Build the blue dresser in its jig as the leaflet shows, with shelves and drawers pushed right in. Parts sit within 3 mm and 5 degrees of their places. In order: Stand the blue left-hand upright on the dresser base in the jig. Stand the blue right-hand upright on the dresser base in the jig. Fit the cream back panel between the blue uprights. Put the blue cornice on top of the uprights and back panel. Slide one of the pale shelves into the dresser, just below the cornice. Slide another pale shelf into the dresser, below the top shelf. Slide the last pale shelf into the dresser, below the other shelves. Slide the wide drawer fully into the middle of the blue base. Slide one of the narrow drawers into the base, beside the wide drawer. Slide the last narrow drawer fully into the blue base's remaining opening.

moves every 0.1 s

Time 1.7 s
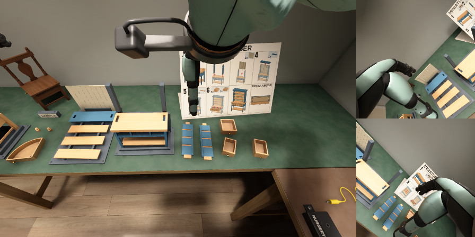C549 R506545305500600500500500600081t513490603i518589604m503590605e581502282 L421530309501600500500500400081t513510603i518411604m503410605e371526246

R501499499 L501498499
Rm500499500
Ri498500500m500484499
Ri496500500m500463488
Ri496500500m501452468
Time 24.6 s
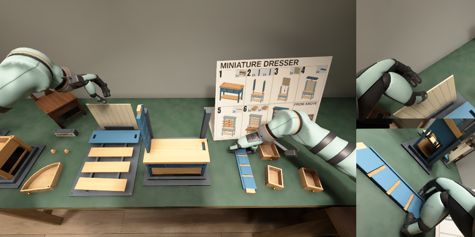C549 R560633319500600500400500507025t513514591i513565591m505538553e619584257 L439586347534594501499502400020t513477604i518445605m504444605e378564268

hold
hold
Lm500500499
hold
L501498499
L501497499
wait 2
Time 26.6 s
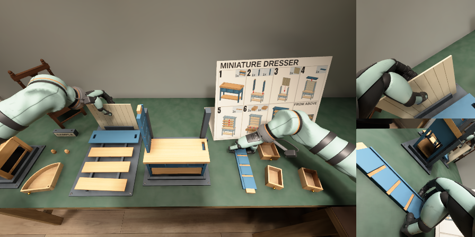C549 R560633319500600500400500507025t513514591i513565591m505538553e619584257 L438601348534594502500502400020t513477604i518444605m504444605e378572265

L501501499t500496500
Lt500496500i500504500m500504500
Lt500496500i500504500m500504500
Li500504500m500504500
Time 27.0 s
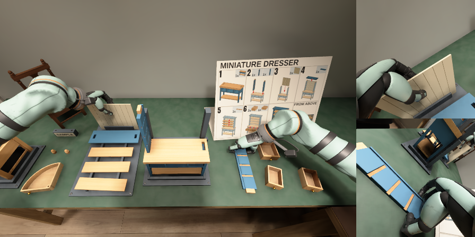C549 R560633319500600500400500507025t513514591i513565591m505538553e619584257 L439602348534594502500502400011t513473604i518449605m504449605e378572265

Lt500496500i500504500m500504500
Lt500496500i500505500m500504500
Li500505500m500504500
Lt500496500i500505500m500504500
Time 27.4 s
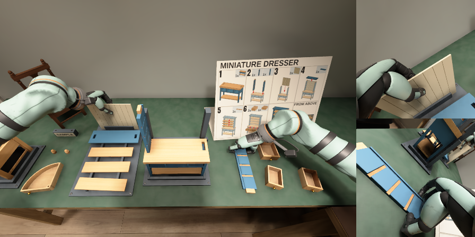C549 R560633319500600500400500507025t513514591i513565591m505538553e619584257 L439602348534594502500502400002t513469604i518454605m504454605e378572265

Lt500496500i500505500m500505500
R501499499 L500497499t500499500i500501500m500499500
R501497498 L500495499t500494498i499504498m500501499
R501489498 L501489499t501488495i499508496m500502498
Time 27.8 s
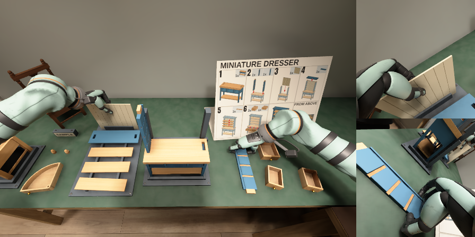C549 R560632318500600500400500507025t513514591i513565591m505538553e619584256 L439601347534594502500502400001t513469605i518457606m504455605e378572265

R501478498 L502480498t502484494i499508496m500504498
R502469499 L506473493t502485494i500507496
R505464501500502500500 L513469487500501500500t502483494i500509496m500504499
R515461507500505500500e505484502 L523471479
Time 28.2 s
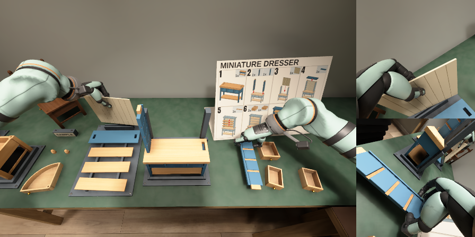C549 R561620319500600500400500508025t513514591i513565591m505538553e622578257 L442591345534594502499502400000t512468604i518459605m503456605e377566266

R529461515500509500500 L532474472i499507497
R539462521500512500500 L531480473
R543462524500514500500 L522487480
R544462525500515500500 L511493489
